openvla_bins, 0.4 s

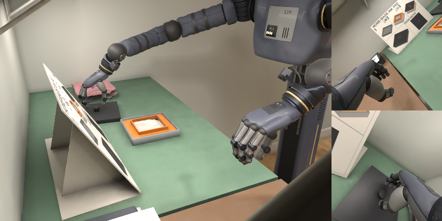R -285 -29 1159, 1 92 40, -97 11 -21, 46, tips 15 16 124, 21 77 125, 4 78 125, -12 78 122, -28 80 109. L 190 97 647, -15 92 36, 97 7 23, 35, tips 15 -22 124, 21 -72 126, 4 -72 125, -13 -73 122, -28 -74 109. Camera 483, -2 -92 -40

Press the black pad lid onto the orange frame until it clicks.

129 142 134 128 128 128 122 128 128 128 128 128 128 128 128 128 128 128 128 128 128 128 128 128 128 128 128 128 93 128 128 128 128 128 128 128 128 128 128 128 128 128 128 128
